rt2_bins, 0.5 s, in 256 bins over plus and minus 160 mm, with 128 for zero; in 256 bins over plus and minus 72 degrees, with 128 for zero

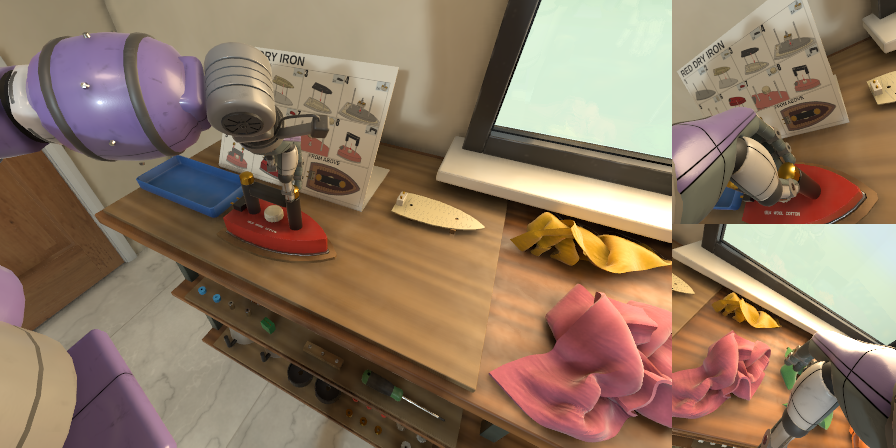R 462 -202 218, 0 0 -100, 100 0 0, 96, tips 15 -12 123, 21 106 124, 4 106 125, -13 107 122. L 443 388 148, 0 -1 -100, -78 -62 1, 17, tips 16 -30 124, 24 -61 125, 7 -62 125, -10 -42 56. Base. Head 41 43. Camera 175 54 456, 55 48 -68, 65 -76 0

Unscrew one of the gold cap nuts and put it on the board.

0 128 128 128 128 128 128 0 128 128 128 128 128 128 128 128 128 128 128 128 128 128 128 128 128 231 250 127 130 129 128 126 128 128 127 129 128 128 128 128 128 128 128 128
